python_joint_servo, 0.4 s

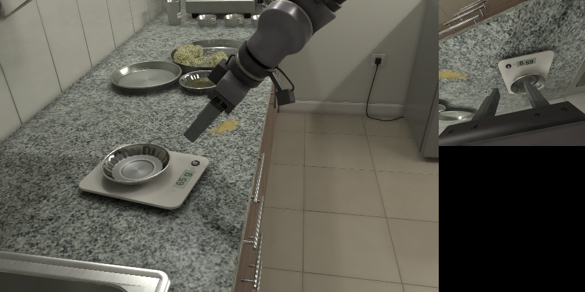R joints 7 64 65 -5 13 -2, 783 -99 111, 63 -9 -77, 13 99 0, 59. Torso joints 278. Camera 604 545 478, 18 -83 -53, -98 -19 -5
arm.servo_j([0.128, 1.124, 1.131, -0.086, 0.232, -0.027])
arm.gripper.move(0.059)
torso.move(0.278)

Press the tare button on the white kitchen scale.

arm.servo_j([0.129, 0.977, 1.291, -0.078, 0.219, -0.028])
arm.gripper.move(0.110)
